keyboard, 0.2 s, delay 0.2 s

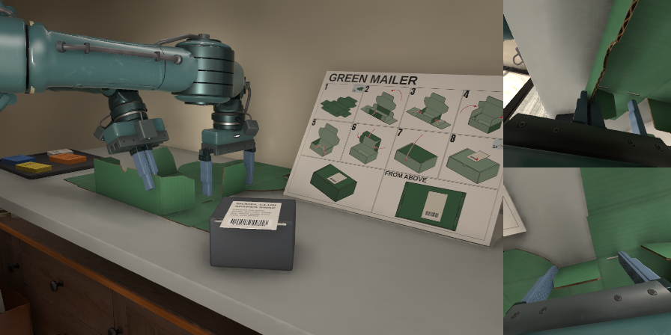R -49 267 977, -1 100 1, -68 0 -73, 110. L -189 237 873, 33 90 -30, 67 0 74, 3. Base. Camera 1159, 0 23 97, 100 0 0

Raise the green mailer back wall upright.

R> a1 r7 s2 i1 j1 x6 L> x3
